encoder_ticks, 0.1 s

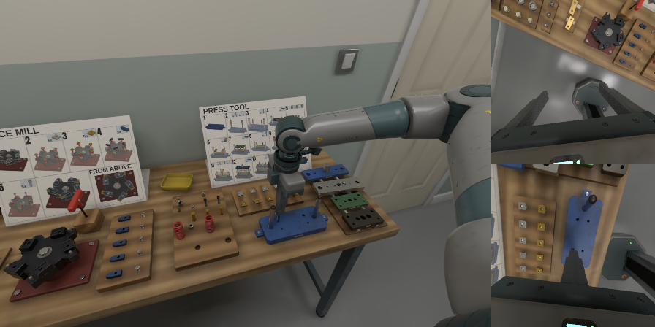R joints 101 57 -111 120 -91 77 -21, 512 -309 896, 0 0 -100, -99 13 0, 0. L joints 110 75 -77 128 -65 112 -98, 391 402 1125, -1 0 -100, 41 -91 0, 128. Torso joints 680. Base. Camera 134 -34 1419, 73 -31 -61, -39 -92 0
3194,2701,790,3414,1015,2922,1812,0,3296,2906,1172,3500,1309,3317,930,128,680,0,0,2048

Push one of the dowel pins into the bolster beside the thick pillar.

3182,2702,786,3413,1003,2913,1811,0,3296,2905,1171,3499,1309,3317,930,128,680,0,0,2048
